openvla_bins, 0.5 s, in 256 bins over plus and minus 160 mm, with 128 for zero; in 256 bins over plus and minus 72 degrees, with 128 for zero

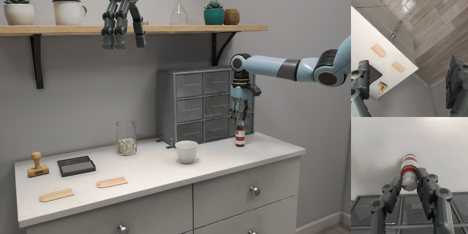R 257 19 1240, 3 97 24, -89 13 -43, 23. L -97 -143 656, 3 97 23, -30 23 -93, 104. Camera 413, -3 -97 -23

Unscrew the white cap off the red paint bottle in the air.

123 107 115 128 128 128 0 128 128 128 128 128 128 255
